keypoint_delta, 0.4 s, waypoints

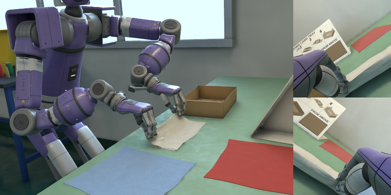R -11 389 973, 36 91 -21, 78 -42 -46, 0, tips 14 39 125, 21 50 125, 2 47 124, -13 47 122. L 92 387 1151, 36 91 -22, -78 42 47, 0, tips 14 -40 125, 21 -50 126, 2 -49 125, -13 -47 122. Base. Camera 1228, -2 27 96, 100 8 0

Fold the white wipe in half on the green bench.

R472519516514493491513490492t505536481i497478489m503491495 L473519518515493491513490492t506465481i497523489m503510495r500499500 B500500500
